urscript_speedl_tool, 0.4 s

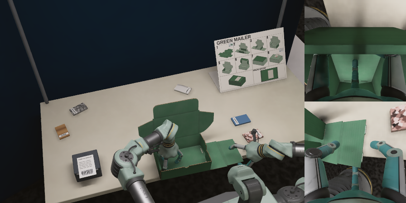R 356 1382 1021, -49 73 48, 78 62 -14, 85, tips 0 -51 147, 43 25 147, -45 26 147. L 17 1391 981, 1 100 0, -67 1 74, 56, tips 0 36 146, 32 -18 147, -31 -18 147. Base. Camera 1409, -3 70 71, 100 4 0

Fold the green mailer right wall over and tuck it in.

speedl(in_tool([0.038, -0.051, -0.053, 0.04, -0.02, 0.75]), a=5) # right
rq_move(186) # right
set_thumb([0.000, 0.021, -0.004]) # right
set_index([-0.037, -0.020, -0.010]) # right
set_middle([0.034, -0.020, -0.009]) # right
speedl(in_tool([0.000, 0.000, 0.000, 0.00, 0.00, 0.00]), a=5) # left
rq_move(152) # left
set_thumb([0.000, 0.000, 0.000]) # left
set_index([0.000, 0.000, 0.000]) # left
set_middle([0.000, 0.000, 0.000]) # left
set_base([0.000, 0.000, 0.000])
